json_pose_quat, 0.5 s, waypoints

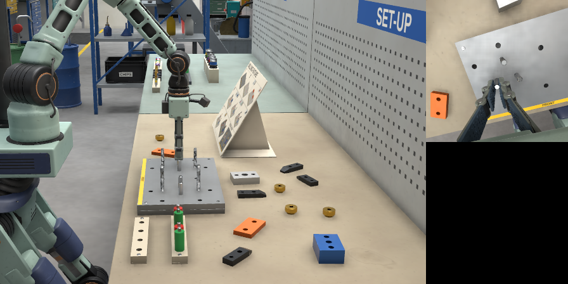R 419 179 70, 0 0 -100, 1 -100 0, 10. Base. Camera 417 -1542 630, 6 95 -29, 100 -6 1
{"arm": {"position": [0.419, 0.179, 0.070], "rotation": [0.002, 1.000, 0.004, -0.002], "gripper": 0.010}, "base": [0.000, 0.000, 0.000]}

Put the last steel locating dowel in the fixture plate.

{"arm": {"gripper": 0.022}}
